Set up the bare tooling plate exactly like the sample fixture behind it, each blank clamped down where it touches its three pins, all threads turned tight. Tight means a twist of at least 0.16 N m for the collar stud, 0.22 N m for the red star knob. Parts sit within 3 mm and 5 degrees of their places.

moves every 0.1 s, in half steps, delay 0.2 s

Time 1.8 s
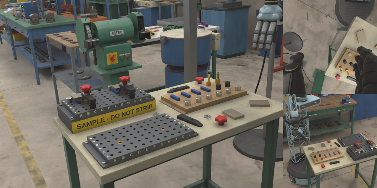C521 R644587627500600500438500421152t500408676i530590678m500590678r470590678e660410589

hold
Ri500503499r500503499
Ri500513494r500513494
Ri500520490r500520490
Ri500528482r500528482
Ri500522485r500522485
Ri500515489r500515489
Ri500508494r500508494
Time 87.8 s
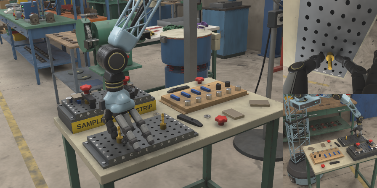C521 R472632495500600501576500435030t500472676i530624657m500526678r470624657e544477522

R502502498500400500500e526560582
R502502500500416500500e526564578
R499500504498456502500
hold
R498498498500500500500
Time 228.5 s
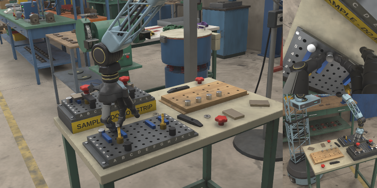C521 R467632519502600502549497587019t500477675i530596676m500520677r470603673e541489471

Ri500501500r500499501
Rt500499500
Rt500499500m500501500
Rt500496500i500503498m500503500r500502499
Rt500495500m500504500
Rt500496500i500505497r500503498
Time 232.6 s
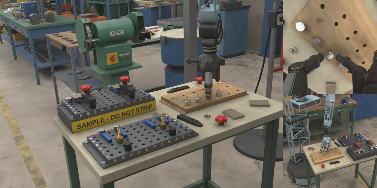C521 R567631588500600500526500597034t500470676i530625657m500528678r470625656e564450555

R500504500500500500500
hold
R500500500
hold
hold
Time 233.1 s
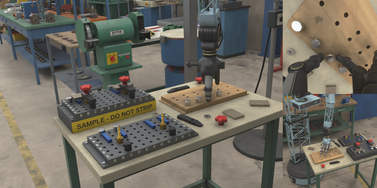C521 R567633587500600500526500597034t500470676i530625657m500528678r470625656e564453557

hold
R500502500
hold
hold
hold
Rt500504500m500496500
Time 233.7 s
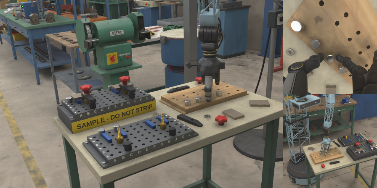C521 R567634587500600500526500597034t500470676i530625657m500528678r470625656e564453557

Rt500506500m500494500
hold
Rt500501499m500498499
Rt500504499i500498502m500493498r500498502
Rt500508498i500494505m500488496r500494505
Rt500512496i500493506m500483494r500493506
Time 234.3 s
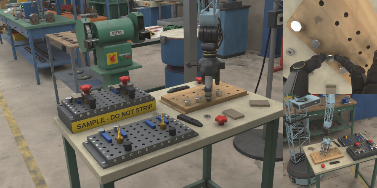C521 R567634587500600500526500597025t500475676i530625657m500523678r470625656e564453557

Ri500493506r500492506
R500490500i500492506r500492506
R500476500i500492506r500492506
R500466500i500492506r500492505
R500464500i500492505r500492505
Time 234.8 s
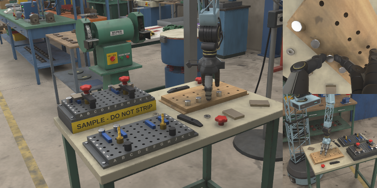C521 R567633587500600500526500597020t500478675i530615665m500521677r470615665e564453557

R493460493500502500500i500493504r500492505
R476452483500504500500i500497502r500492505
R450448463500510500500i500495503r500492505e462470406
R424456444500514500500i500495503m500484494r500493504
R404470429500518498500i500497502
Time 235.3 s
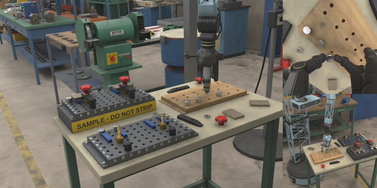C521 R564622585499600500528500596020t500478675i530606671m500521677r470603672e563444550

R397482424500520498500i500498501
R393490422500522500500e454520369
R391496422500522500500i500500499r500499500e461526376
R391500422500522500500i500499500e469530381
R391502422500522500500i500498501r500499500e474536388
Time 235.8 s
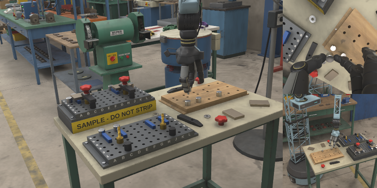C521 R539616567500600500545500589020t500478675i530601674m500520677r470598675e550443518

R391506422500522502500i500495502r500498501e479542395
R391508422500522502500
R395518424500520502500
R400530427500520502500t500509497i500497501r500499500
R417538439500516500500e489568442
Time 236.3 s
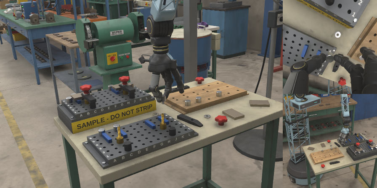C521 R510617546501600500562500579020t500478675i530596676m500520677r470595676e544454489

R441538456500512502500
R465530475502508502500
R485518490
R494506497
R498500500
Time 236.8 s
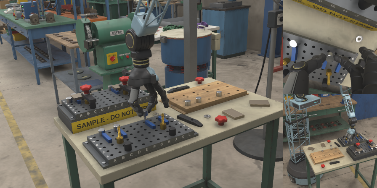C521 R494625534501600500570499571020t500478675i530594676m500520677r470594676e541469476

hold
hold
R500506500
R500514500500500498500
R500518500
R500518500
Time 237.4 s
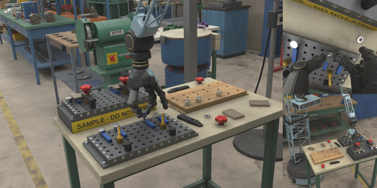C521 R493627534500600501570499571020t500478675i530594676m500520677r470595676e541470476

R502520500
R502522500
R500516500
hold
hold
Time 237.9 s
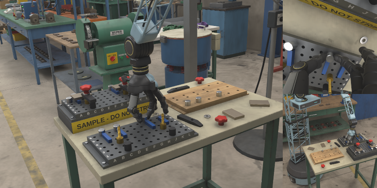C521 R493632534501600501570499571020t500478675i530594676m500520677r470595676e541475477

hold
Rt500505499m500492498
Rt500499500m500499500
Rm500501500
hold
Rt500499500m500501500
hold
Rt500495500m500504500
Rt500494500
hold
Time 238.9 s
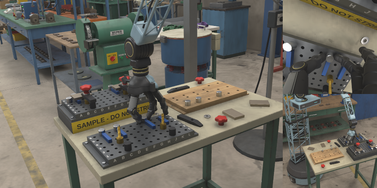C521 R493633534501600501570499571024t500476675i530594676m500523678r470595676e541475477

Rt500495500
R500496500
R500488500
R503470504500498500500t500500501i500509496r500509496
R511446509500492500500i500519490r500517491e507456493
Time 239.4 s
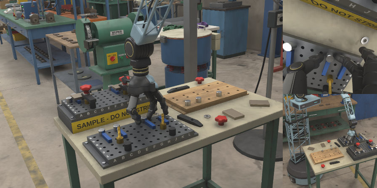C521 R493632534501600501570499571033t500470675i530594676m500526678r470595676e541475477

R529438524500478500500i500520489m500501500r500517491
R555448543500458498500t500501500i500516489r500516489
R575468562498444498500i500512490r500514489
R582484569498438500500i500510492r500512491
R582494567498436500500i500508494e512450596
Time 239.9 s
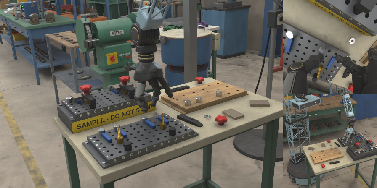C521 R499621538501600501558499582034t500470676i530614666m500527678r470612667e542463479

R582498565500436500500r500504497
R582502567500438498500r500501499
R582506569500438498500
R580510567498438500500
R581516563498440500500
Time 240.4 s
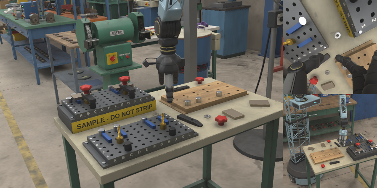C521 R520619555500600501504499600034t500470676i530625657m500527678r470624657e546449506

R571520557500446500500
R555526543500458500500
R535524527500472500500
R519516512500486500500
R507506505
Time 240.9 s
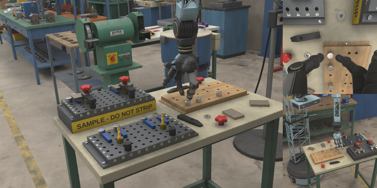C521 R540625571500600500453500588034t500470676i530624657m500527678r470624657e556446537

hold
hold
hold
R500518500e492518497
R500534500e490534503
R500540500e493536511
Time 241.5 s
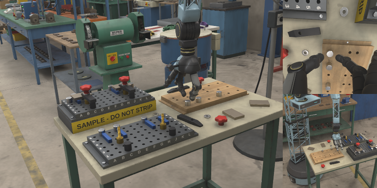C521 R541626572500600500450500586034t500470676i530624657m500527678r470624657e557447541

R500530500e498526514
R502516500500500500500e501514510
hold
hold
hold
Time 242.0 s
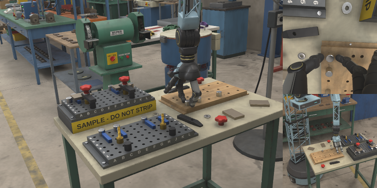C521 R541634573500600500450500587034t500470676i530624657m500527678r470624657e556454543

Rt500502500m500499500
Rt500505500m500496500
hold
Rt500505500m500496500
Rt500504500m500496500
Rt500502499m500496499r500499501
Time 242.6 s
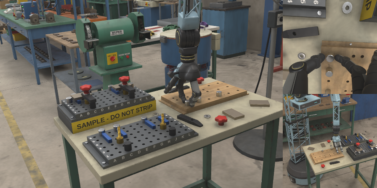C521 R541634572500600500450500587027t500474676i530624657m500524678r470624657e556454543

Rt500506498i500497503m500491497r500495505
Rt500509497i500493506m500485495r500493506
R500496500t500510497i500491508m500485495r500493506
R500484500t500510497i500492507r500492506
R500470500i500492506m500486495r500492506
R500464500i500493505r500492506
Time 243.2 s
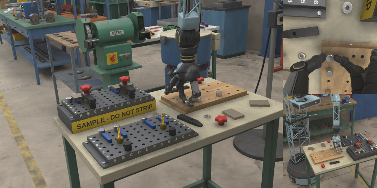C521 R541634572500600500450500587020t500477675i530620661m500520677r470619662e556454543

R496462499500498500500i500494504r500492505
R487458488500488500500i500494504r500492505
R473450476500476500500
R457442460500464500500i500496503r500494503
R444436449500454498500
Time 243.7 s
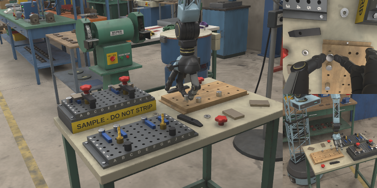C521 R540625572500600500447500585019t500478675i530609670m500520677r470607671e557446539

R437442444500446498500i500499500r500496502
R433454441500444498500i500502499r500495502e489474428
R433466439500442500500e488486436
R433478439500442500500i500499501r500496502e489494446
R437502442500446500500i500499501r500497501
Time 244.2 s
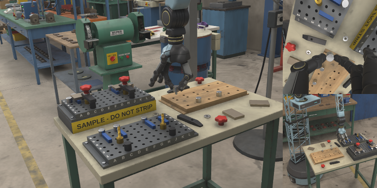C521 R528611560500600500420500560019t500478675i530604672m500520677r470600674e555435523

R440528448500450500500i500500499
R451560457500458500500
R462576467500468500500
R475572475500478500500
R484554484500486502500
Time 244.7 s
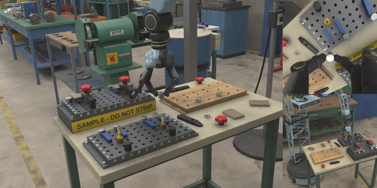C521 R510614545500600500401500512019t500478675i530604673m500521677r470595676e551441514

R493530493500494502500
R498512500500498502500
R500502500
hold
hold
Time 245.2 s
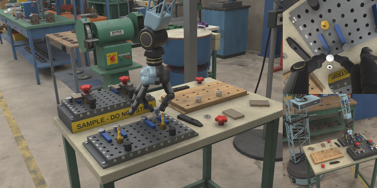C521 R506626541500600500400500500019t500478675i530602674m500520677r470594676e547452514

R500498500
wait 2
R502506502498500500500
R501514506494500501500
R501518506
R501518504498500500500
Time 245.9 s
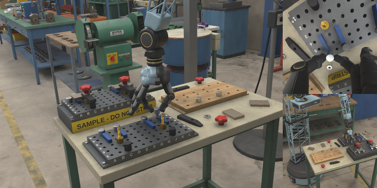C521 R506627541500600500400500500019t500478675i530602674m500520677r470594676e547453515

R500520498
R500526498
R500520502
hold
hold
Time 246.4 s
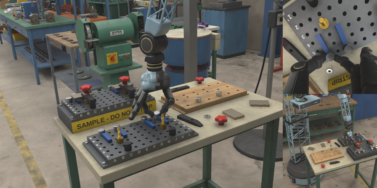C521 R506632541500600498400500500018t500478675i530602674m500520677r470594676e546457519

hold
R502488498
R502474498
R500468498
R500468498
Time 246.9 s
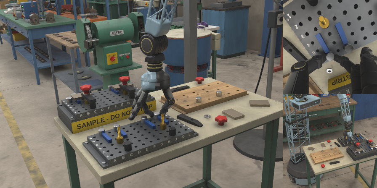C521 R506632542500600498400500500018t500479675i530602674m500520677r470594676e546457519

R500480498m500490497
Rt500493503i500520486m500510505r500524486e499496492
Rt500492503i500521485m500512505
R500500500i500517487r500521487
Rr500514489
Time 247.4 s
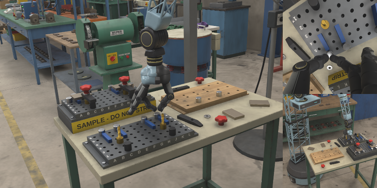C521 R506627541500600498400500500006t500483674i530609670m500513676r470605671e547453518

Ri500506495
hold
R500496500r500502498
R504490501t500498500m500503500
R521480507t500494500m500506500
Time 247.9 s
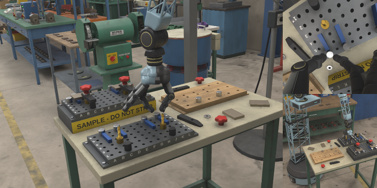C521 R506627541500600498400500500018t500478676i530624657m500520678r470624657e547453517

R543474514500502500500t500491500m500509500
R570474521500504500500t500489500m500511500
R589480526500506500500t500488500m500512500
R601488531500506500500t500487500m500512500
R605494532500506498500t500487500m500512500
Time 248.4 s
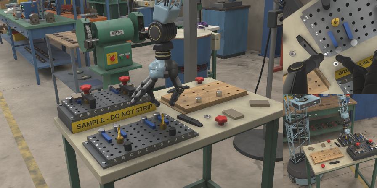C521 R517621545500600498400500501037t500469676i530625657m500530678r470625657e550446521

R607498532t500487500m500512500
R605500530500504498500t500487500m500512500
R607504532500506498500t500487500m500512500
R605506532500506500500t500489500m500510500
R605506534500506500500
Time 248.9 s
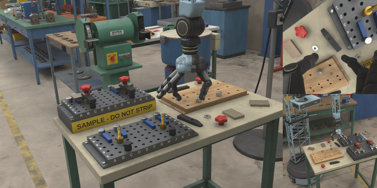C521 R541620552500600499400500505069t500453676i530625657m500545678r470625657e560438539

R605506532500506498500
R605508532500506498500
R605510532500506500500
R607512532500506500500
R607512532500506500500e576514586
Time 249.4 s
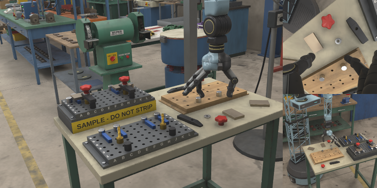C521 R568622560500600499401500511088t500443676i530625657m500555678r470625657e574437561

R607512530500506498500e580516583
R605514530500506498500e581518577
R605516532500504500500e582522571
R603518529500504500500e584524567
R595524528500506500500e583532563
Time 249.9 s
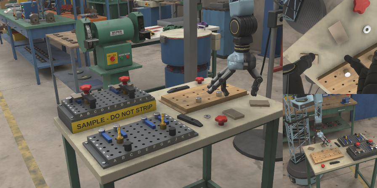C521 R598625569500600499401500516089t500443676i530625657m500555678r470625657e594441584

R584530525e574534556
R560528518502504498500e551534539
R539524509e529530524
R520514505e513516512
R508506503500500500500e505508505
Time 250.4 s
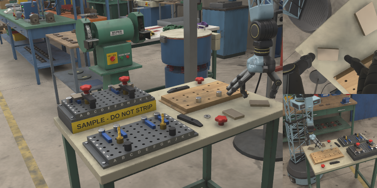C521 R619632575500600500402500520089t500443676i530625657m500555678r470625657e614449599

R502502502e500502500
hold
hold
hold
hold
